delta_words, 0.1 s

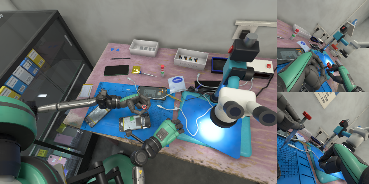R 61 646 215, 49 79 37, 56 -61 56, 0, tips 14 40 124, 21 48 125, 4 50 125, -12 51 122, -28 53 109. L -49 598 269, 71 13 -69, -70 0 -72, 0, tips 17 -37 106, 19 -54 108, 6 -46 62, -10 -43 56, -22 -42 51. Camera 694, -13 84 52, 99 15 0

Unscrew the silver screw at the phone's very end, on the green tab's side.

R right 0 open 1t501503499i501502500m500500500r500500500l500501500 L left 2 up 1 near 2 cw 9 open 1t503484491i503515490m500500500r500500500l500500500
